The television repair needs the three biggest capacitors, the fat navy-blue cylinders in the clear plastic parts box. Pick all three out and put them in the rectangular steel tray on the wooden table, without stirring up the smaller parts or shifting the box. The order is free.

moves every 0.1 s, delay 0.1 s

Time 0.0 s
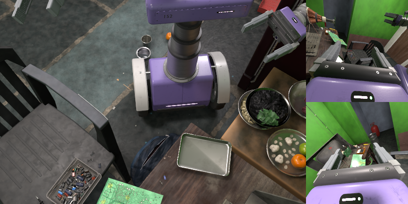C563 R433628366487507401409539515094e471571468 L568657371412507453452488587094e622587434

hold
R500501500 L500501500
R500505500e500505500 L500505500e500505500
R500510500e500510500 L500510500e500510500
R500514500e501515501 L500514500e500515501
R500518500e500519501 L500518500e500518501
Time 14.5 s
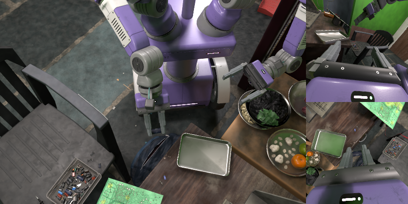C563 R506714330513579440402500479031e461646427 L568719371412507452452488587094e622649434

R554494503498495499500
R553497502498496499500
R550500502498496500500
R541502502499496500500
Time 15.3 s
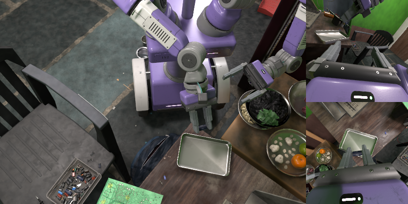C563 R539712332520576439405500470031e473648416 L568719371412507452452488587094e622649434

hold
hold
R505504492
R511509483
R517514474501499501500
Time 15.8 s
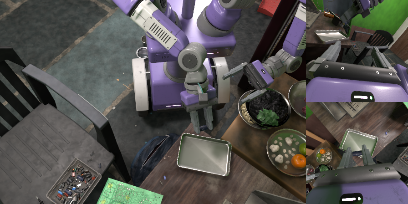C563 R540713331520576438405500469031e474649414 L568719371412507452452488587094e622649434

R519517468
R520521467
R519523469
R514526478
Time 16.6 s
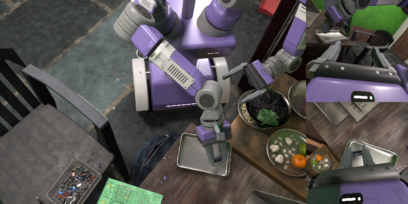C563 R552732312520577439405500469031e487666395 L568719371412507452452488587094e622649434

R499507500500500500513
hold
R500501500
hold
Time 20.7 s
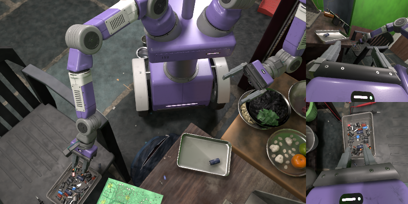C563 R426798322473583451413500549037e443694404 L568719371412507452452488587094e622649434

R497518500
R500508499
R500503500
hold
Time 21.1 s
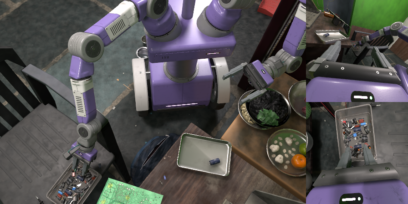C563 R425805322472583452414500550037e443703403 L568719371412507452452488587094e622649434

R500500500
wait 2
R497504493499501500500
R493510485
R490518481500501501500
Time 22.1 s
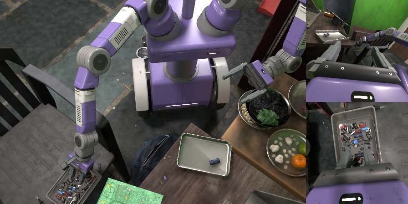C563 R420814314471583452414500552037e448718399 L568719370412507452452488587094e622649434

R500504499
hold
R500501500
hold
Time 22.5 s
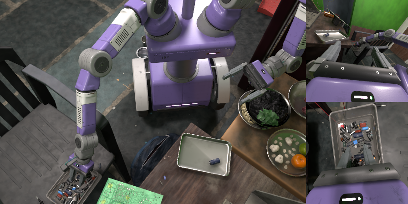C563 R420816313471583452414500552037e449720399 L568719371412507452452488587094e622649434

hold
hold
R499502500
R498504501
R499506502
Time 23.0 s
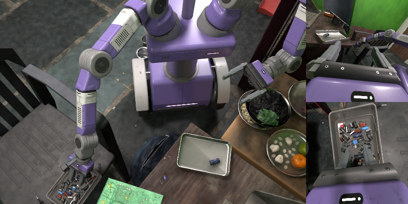C563 R420816314471583452414500552037e449721399 L568719371412507452452488587094e622649434

R501507503
R502507503
R502505502
hold
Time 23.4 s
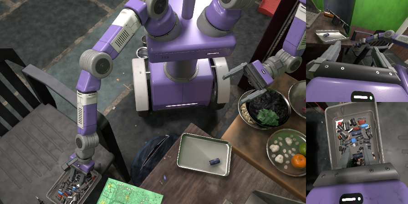C563 R420819315471582452414500552037e449722399 L568719371412507452452488587094e622649434

hold
hold
R500499499
R499495497
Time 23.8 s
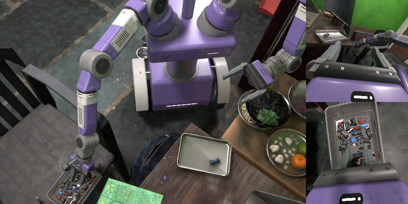C563 R420819315471582452414500552037e449722399 L568719371412507452452488587094e622649434

R498492497
R499492498
R500495499
R500498500
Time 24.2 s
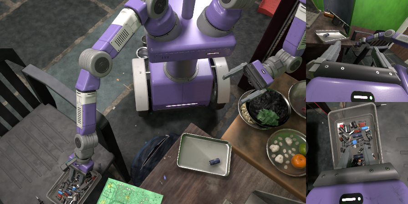C563 R420816314471583452414500552037e449721399 L568719371412507452452488587094e622649434

hold
hold
hold
R500504500501500499500
R500508500
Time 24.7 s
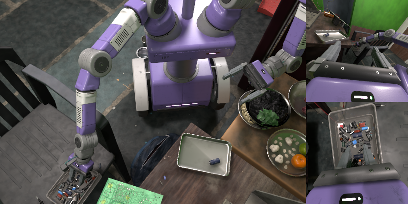C563 R420816314471583452414500552037e449720399 L568719371412507452452488587094e622649434

R500509500
R499507500
R500504501
R500502501
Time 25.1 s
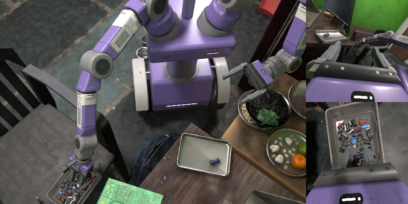C563 R420819314471583453414500552037e449724399 L568719371412507452452488587094e622649434

R501500502500499500500
R502500503
hold
R501500501
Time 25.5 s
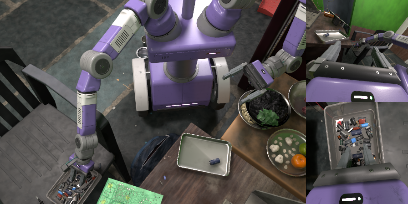C563 R420820315472583452414500551037e449723399 L568719371412507452452488587094e622649434

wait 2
R500500500500500500493
hold
R501500500
hold
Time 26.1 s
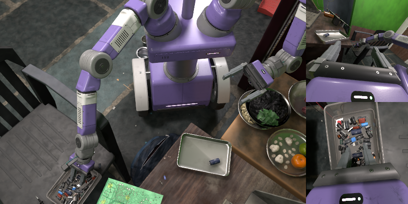C563 R420820315472583452414500551037e449723399 L568719371412507452452488587094e622649434

hold
R500500500500500500493
hold
R500500500500500500493
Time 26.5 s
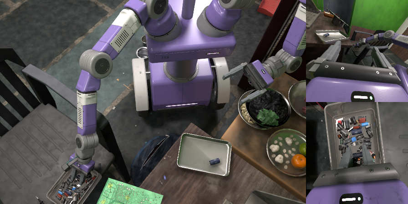C563 R421820315472583452414500551031e449723399 L568719371412507452452488587094e622649434

hold
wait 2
R499495500
R499490499
R499482499
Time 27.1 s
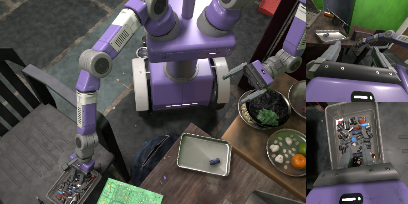C563 R420818315472583452414500551031e449722399 L568719371412507452452488587094e622649434

R500477499
R500473499
R500473500
R500479500
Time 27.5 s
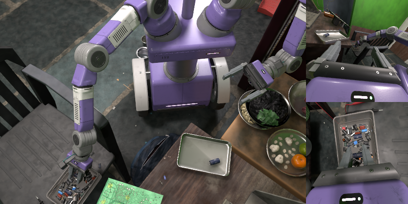C563 R420808314472583452414500551031e446713400 L568719371412507452452488587094e622649434

R500488500
R500496500
hold
hold
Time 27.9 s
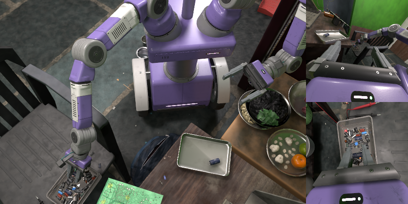C563 R420803314472583452414500551031e445708401 L568719371412507452452488587094e622649434

R505490502500499500500
R512478505500496500500
R519465506499494500500
R524459508499492500500
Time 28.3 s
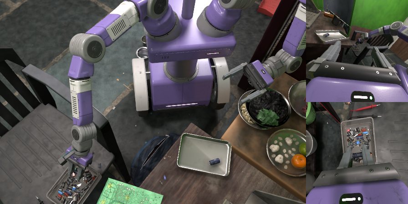C563 R423797316473583451412500548031e445702402 L568719371412507452452488587094e622649434

R526455508500491500500
R528455508500491500500
R529455507500492500500
R530455505500492500500
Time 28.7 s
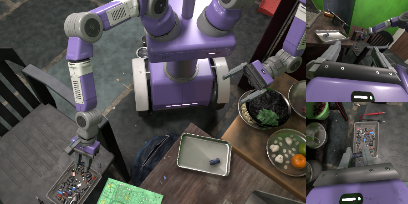C563 R435778319480582447407500536031e445683407 L568719371412507453452488587094e622649434

R531456504500492500500
R533457503500491500500e506471515
R534458502500491500500e506474515
R534458500499492500500e508477513
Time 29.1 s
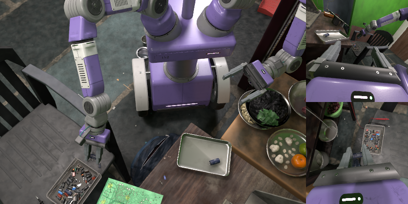C563 R448759321486582444403500525031e448668413 L568719371412507453452488587094e622649434

R536459498499492500500
R537460497499492500500
R539462495499493500500
R540464493499493500500
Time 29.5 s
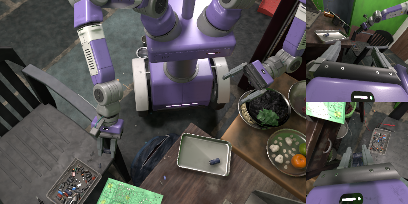C563 R464741320493581442401500513031e452659418 L568719371412507452452488587094e622649434

R541466491500493500500
R543468491499493500500
R545471492499493500500
R547473493499493500500
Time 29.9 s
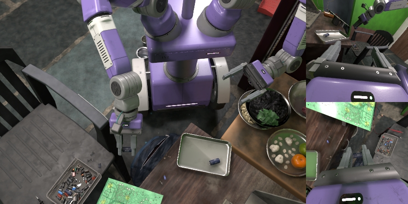C563 R482726317499580440400500503031e457655418 L568719371412507452452488587094e622649434

R549477493499492500500
R550481494498492500500
R552485496498492499500
R553489498498492499500
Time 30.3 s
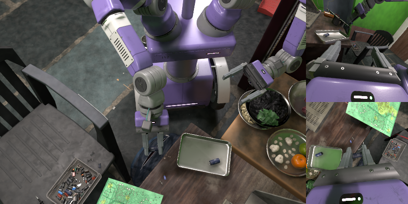C563 R504717315506579439400500491031e464654415 L568719371412507452452488587094e622649434

R554493498498491500500
R555496499498491500500
R554501501499492500500
R552506502499492499500
